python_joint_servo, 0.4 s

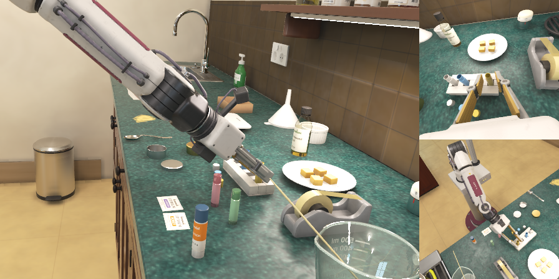R joints 12 44 84 -98 -20 -99, 807 -70 51, 76 19 -62, 24 -97 0, 34. Camera 484 -735 359, 28 90 -32, 96 -27 9
arm.servo_j([0.210, 0.762, 1.474, -1.706, -0.354, -1.720])
arm.gripper.move(0.034)

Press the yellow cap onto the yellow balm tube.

arm.servo_j([0.215, 0.714, 1.460, -1.870, -0.385, -1.559])
arm.gripper.move(0.026)
